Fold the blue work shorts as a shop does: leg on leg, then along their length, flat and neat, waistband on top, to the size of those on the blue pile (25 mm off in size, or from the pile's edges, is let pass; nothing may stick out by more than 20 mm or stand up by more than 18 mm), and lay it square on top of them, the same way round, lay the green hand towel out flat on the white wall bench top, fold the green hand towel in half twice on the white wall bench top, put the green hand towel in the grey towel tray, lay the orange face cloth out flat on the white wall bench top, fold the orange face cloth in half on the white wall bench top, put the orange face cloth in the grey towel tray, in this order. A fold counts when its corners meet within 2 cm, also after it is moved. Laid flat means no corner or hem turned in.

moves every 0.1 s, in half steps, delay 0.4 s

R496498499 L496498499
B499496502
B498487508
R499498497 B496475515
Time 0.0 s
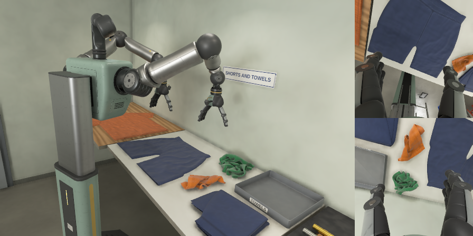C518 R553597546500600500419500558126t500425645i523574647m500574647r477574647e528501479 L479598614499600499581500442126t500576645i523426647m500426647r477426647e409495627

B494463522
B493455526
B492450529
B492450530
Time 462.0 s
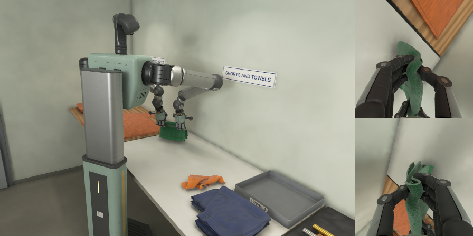C518 R517650662518586548469551420008t500489644i523508645m500515647r477508646e557550587 L480649673519586548531449580009t500512644i523491645m500486646r477491645e417541668

R486518469 L486520469e513512492
R485520471 L486520469e515514488
R486522469 L486520469
R487522470 L486522469
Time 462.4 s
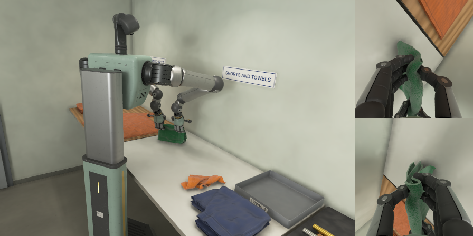C518 R515653655519585549469552420008t500489644i523508645m500515647r477508645e558553585 L478653667519585549531448579009t500512644i523491645m500486646r477491645e418545667

R487520472 L487522472
R487522470 L487522472e500534494
R487522470 L487522472e491546497
R487522472 L487524472e493542495
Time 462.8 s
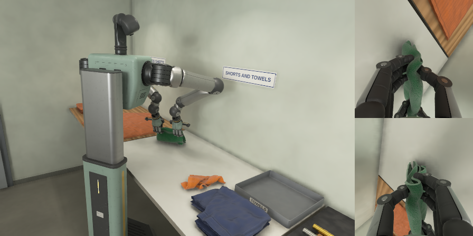C518 R512658650519585549469552420008t500489644i523508645m500515647r477508645e558555584 L476658661519585549531448579009t500512644i523491645m500486646r477491645e421547665

R487522472 L487522472
R487522472 L487522470
R486522469 L486520467
R485518471e500518487 L487518470
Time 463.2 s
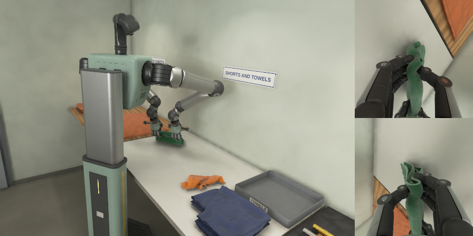C518 R510663644519585549469552420008t500489644i523508645m500515647r477508645e558558582 L473663655519585549531448579009t500512644i523491645m500486646r477491645e421555664

R487516472e502520482 L487518472
R489514477e502518484 L489514477
R492510482e500512489 L492510482
R493508485 L492508487
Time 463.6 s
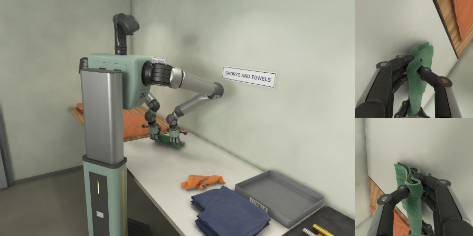C518 R508668638519585549469552420008t500489644i523508645m500515647r477508645e558561581 L471668649519585549531448579009t500512644i523491645m500486646r477491645e422561661

R495504490 L493504489
R496502494e504506489 L495502492
R497500497
R497500497
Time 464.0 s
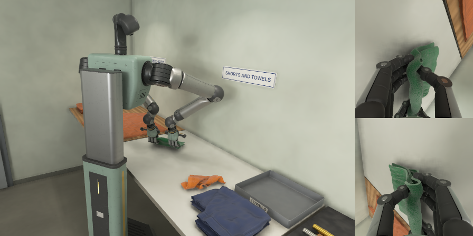C518 R506671633519585549469552421008t500489644i523508645m500515647r477508645e558565577 L469671644519585549531448579009t500512644i523491645m500486646r477491645e423564659

hold
hold
hold
hold
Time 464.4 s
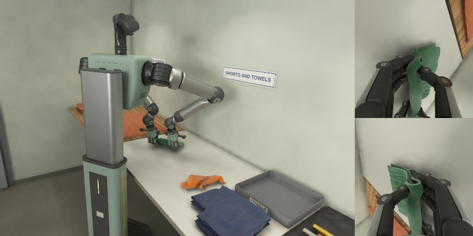C518 R505672632519585549469552420008t500489644i523508645m500515647r477508645e558567576 L469672643519585549531448579009t500512644i523491645m500486646r477491645e424566658

L498498499
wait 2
R497500497 L497502497
R496504494 L498506495
R496508492 L496508492
R495510492e499510491 L495508492e494516500
R495508492e501514485 L495506492e485522501
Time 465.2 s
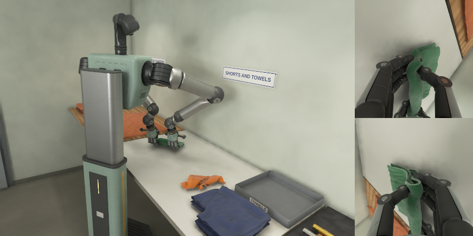C518 R505672632519585549469552421008t500489644i523508645m500515647r477508645e558567576 L469672643519585549531448579009t500512644i523491645m500486646r477491645e424566658

R496506494500500500500e501510485 L496506494e486520503
R494502498495500502500t500508496i500499499m500492497r500498499 L497502497495500502500t500493497i500501500m500506499r500501500
R496498499490500505500t500501499i500502501m500495499r500502501 L496498499490500505500t500499499i500497501m500502499r500497501
R499496497485500505500t500493500i500508501m500501499r500508501 L496496499485500505500t500506501i500492502m500497500r500492502
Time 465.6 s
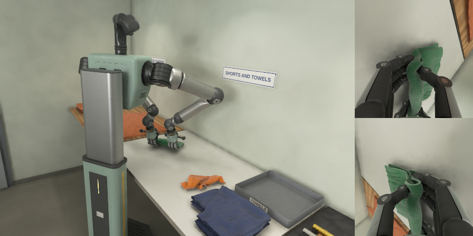C518 R505674631519585549469552420008t500489644i523508645m500515647r477508645e558569574 L468674642519585549531448579009t500512644i523491645m500486646r477491645e422569657

R499496496483500507500t500496501i500504502m500498499r500505501 L497496497482500504500t500504501i500494501m500499500r500495501
R498496495483500507500t500493501i500507501m500501499r500508501 L497496497481500506500t500507501i500492501m500496500r500492501
R498498495483500505500i500503500m500499499r500503500 L495498496485500505500i500497501m500499500r500497501
R497498497486500503500t500492500i500505500m500503499r500505500 L498498495488500504500t500508500i500495500m500495500r500496500
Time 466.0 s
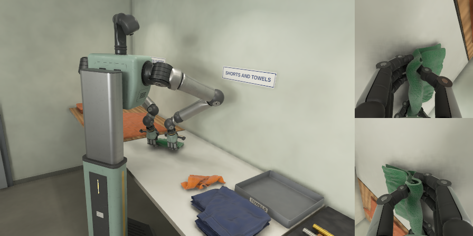C518 R504675630517588544468547418010t500488644i523510646m500515648r477509646e558570573 L468675641517588544532453582011t500513644i523489645m500485647r477489646e420569659

R498496495488500504500t500496500i500501500m500501499r500501500 L498498495490500505500t500502500i500499500m500499500r500499500
R498496495490500503500t500494500i500503500m500505500r500503500 L497498497490500503500t500503500i500496500m500496500r500496500
R498498495491502501500t500499500m500503500 L496498494490500503500t500501500i500498500m500499500r500498500
R496498494493502502500t500497500i500505500m500505501r500505500 L496498494492500504500t500504500i500495500m500495500r500495500
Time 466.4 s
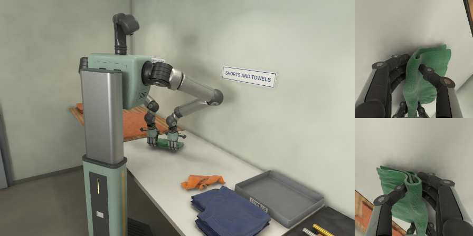C518 R504674629512594532466534412018t500480645i523517646m500516646r477517647e557570575 L467674640513594532534466588022t500521645i523482647m500482647r477482647e416567663

R495498496493500502500t500500499i500503500m500502500r500502500 L495498496493500502500t500501500i500499500m500499500r500499500
R496498494493500502500t500497500i500505500m500504500r500505500 L496498494495500502500t500504500i500496500m500496500r500496500
R496498494495500502500t500499500i500501500m500501500r500501500 L496498494495500502500t500501500i500499500m500499500r500499500
R496498494495500502500t500496500i500504500m500504500r500505500 L496498494495500502500t500504500i500496500m500496500r500496500
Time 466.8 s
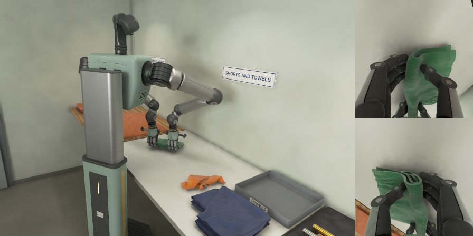C518 R504674628510596526465528411026t500477645i523519647m500520646r477519647e557570577 L467674639510596526535472589027t500523645i523479647m500479647r477479647e414566664

R498498495495500502500t500498500i500501500m500501500r500501500 L496498494496500501500t500501500i500499500m500499500r500499500
R495498496495500502500t500495500i500505500m500505500r500505500 L496498494496500501500t500504500i500496500m500496500r500496500
R496498494t500499500i500501500m500501500r500501500 L496498494496500501500t500501500i500499500m500499500r500499500
R496498494497500501500t500496500i500504500m500504500r500504500 L496498494496500501500t500504500i500496500m500496500r500496500
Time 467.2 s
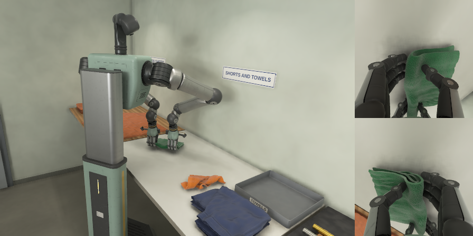C518 R503674627508597522465524409030t500475645i523523647m500523647r477523647e556570578 L467674638508597522535477591033t500526645i523476647m500476647r477476647e414566664

R496498494496500501500t500499500i500501500m500501500r500501500 L496500494497500501500t500501500i500499500m500499500r500499500
R498498495496500501500t500496500i500504500m500504500r500504500 L496500494497500501500t500504500i500496500m500496500r500496500
R498498495t500499500i500501500m500501500r500501500 L496498494497500501500t500501500i500499500m500499500r500500499
R496498494497500501500t500496500i500504500m500504500r500504500 L496498494497500501500t500504500i500496500m500496500r500496500
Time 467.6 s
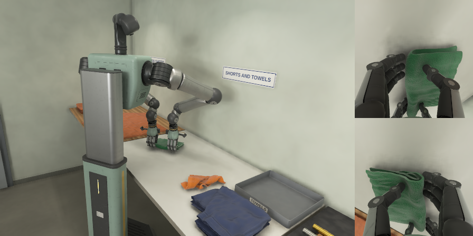C518 R503674626507598519464520409037t500472645i523527647m500527647r477527647e556569579 L466674637508598518535480591039t500529645i523473647m500473647r477473647e412566665

R496498494t500499500i500501500m500501500r500501500 L496498494497500501500t500501500i500499500m500499500r500499500
R496498494497500501500t500496500i500504500m500504500r500504500 L496498494497500501500t500504500i500496500m500496500r500496500
R496498494t500493500i500507500m500507500r500507500 L496498494t500507500i500494500m500494500r500494500
R496498494t500490500i500510500m500510500r500510500 L496500494t500510500i500491500m500491500r500490500
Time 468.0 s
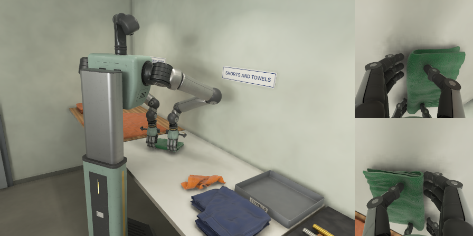C518 R502674625506599516464517408043t500469645i523530647m500530647r477530647e556569579 L466674636506598516536483592044t500531645i523470647m500470647r477470647e412566665

Rt500489500i500510500m500510500r500510500 L498500495t500511500i500490500m500490500r500490500
R498500495
hold
L496498499
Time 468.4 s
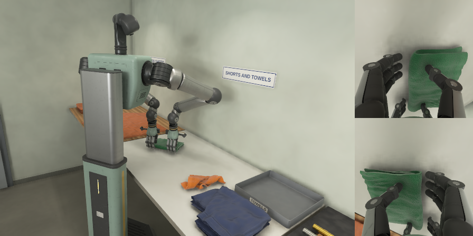C518 R502674624505599515464516408055t500463645i523536647m500536647r477536647e556569579 L465674635506599515536484592055t500537645i523464647m500464647r477464647e412566665

hold
Rt500502500i500498500m500498500r500499500 L498498499498500499500t500498500i500502500m500501500r500502500
R497496501498500499500t500505500i500495500m500495500r500495500 L499496502t500495500i500505500m500505500r500505500
R499494504498502499500t500509500i500491500m500491500r500491500 L499494504498498499500t500491500i500509500m500509500r500509500
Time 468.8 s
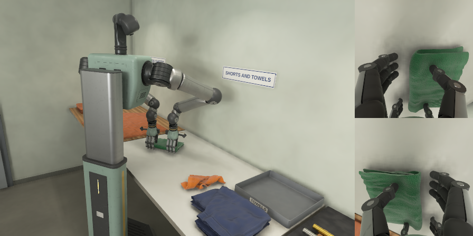C518 R502674623505599515464516408068t500456645i523542647m500542647r477542647e556569579 L465674634506599515536484592069t500544645i523458647m500457647r477458647e412567665

R502490507497504501500t500511500i500489500m500489500r500489500 L500492506497496501500t500489500i500511500m500511500r500511500
R503486510496506501500t500502500i500499500m500499500r500499500 L500488511497492501500t500499500i500501500m500501500r500501500
R505480515496508501500t500507499i500496499m500497499r500497499 L503482514495490502500t500493499i500504499m500503499r500504499
R506478519495508502500t500502500i500497500m500498500r500497500 L504480518493490502500t500498500i500503500m500503500r500503500
